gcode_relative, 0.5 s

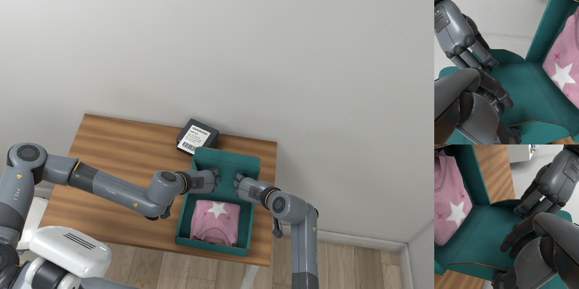R 588 -265 182, 70 0 -71, 0 100 0, 33, tips 17 22 123, 26 72 125, 6 72 125, -15 72 121. L 572 -112 181, 67 17 -72, -24 97 1, 33, tips 17 -22 124, 26 -71 124, 6 -72 124, -15 -72 121. Base. Camera -112 -246 1323, 58 9 -81, 25 -97 8

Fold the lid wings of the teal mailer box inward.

T1 G91 G1 X-0.5 Y5.7 Z-0.4 A-0.1 B-0.1 C1.7 S27.6
T2 G91 G1 X1.7 Y-5.1 Z0.3 A-0.3 B-0.2 C-1.7 S29.7
T2 M100 (thumb) -0.8 2.0 -0.2
